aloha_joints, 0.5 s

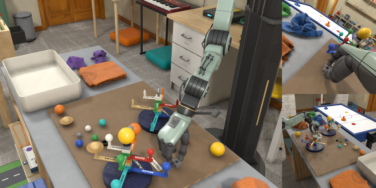R joints -57 24 66 -14 -54 36, 457 558 807, -6 12 -99, 88 48 0, 9, tips 19 36 148, 21 75 150, 8 52 83, -13 48 74. Torso joints 710. Base. Camera 691 1274 1543, -13 -84 -53, -99 16 0
[-0.997, 0.417, 1.155, -0.239, -0.950, 0.625, 0.08, 0.019, 0.036, 0.148, 0.021, 0.075, 0.150, 0.008, 0.052, 0.083, -0.013, 0.048, 0.074, 0.710, 0.000, 0.000, 0.000]

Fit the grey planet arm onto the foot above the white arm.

[-0.998, 0.415, 1.198, -0.232, -0.991, 0.613, 0.00, 0.022, 0.057, 0.141, 0.024, 0.054, 0.143, 0.008, 0.052, 0.077, -0.013, 0.050, 0.069, 0.710, 0.000, 0.000, 0.000]
